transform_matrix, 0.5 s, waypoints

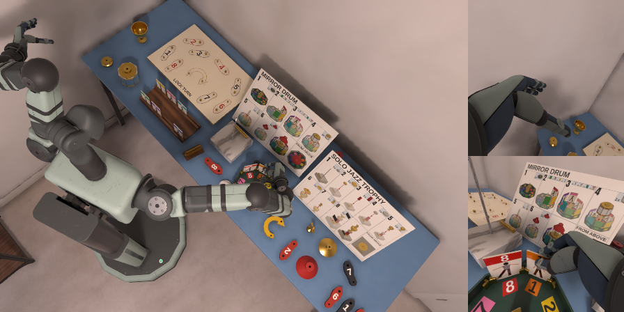R 443 -466 115, 9 60 -79, 99 -10 3, 0, tips 13 32 104, 21 42 106, 6 43 105, -9 36 47. L 388 429 488, 83 -31 -46, -38 -92 -8, 81, tips 13 10 103, 18 -89 104, 3 -89 105, -11 -90 102. Base. Camera -100 -440 1586, 34 7 -94, 44 -89 9
right matrix: 0.064 0.994 0.089 0.443 0.792 -0.104 0.601 -0.466 0.607 0.032 -0.794 0.115; gripper: 0.000; thumb: 0.013 0.032 0.104; index: 0.021 0.042 0.106; middle: 0.006 0.043 0.105; ring: -0.009 0.036 0.047
left matrix: 0.401 -0.381 0.833 0.388 -0.239 -0.921 -0.307 0.429 0.885 -0.076 -0.460 0.488; gripper: 0.081; thumb: 0.013 0.010 0.103; index: 0.018 -0.089 0.104; middle: 0.003 -0.089 0.105; ring: -0.011 -0.090 0.102
base: 0.000 0.000 0.000

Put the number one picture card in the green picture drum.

right matrix: -0.243 0.960 -0.138 0.438 0.755 0.276 0.595 -0.434 0.609 0.040 -0.792 0.115; thumb: 0.016 0.046 0.098; index: 0.019 0.036 0.103; middle: 0.005 0.036 0.102
left matrix: 0.399 -0.381 0.834 0.387 -0.238 -0.921 -0.307 0.429 0.885 -0.076 -0.459 0.489
